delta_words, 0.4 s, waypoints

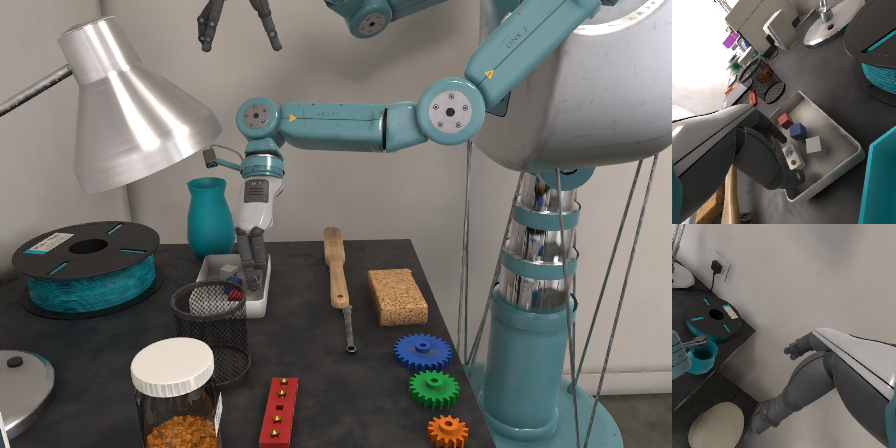R -160 89 1029, 0 100 0, -100 0 -5, 96, tips 15 -12 123, 21 106 124, 4 106 125. L -122 389 772, 0 100 0, -5 0 100, 31, tips 15 -15 124, 15 -79 126, 6 -43 73. Camera 413, 0 38 93, 100 0 0

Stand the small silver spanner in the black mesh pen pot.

R right 0 L up 61t500500500i500500500m500500501
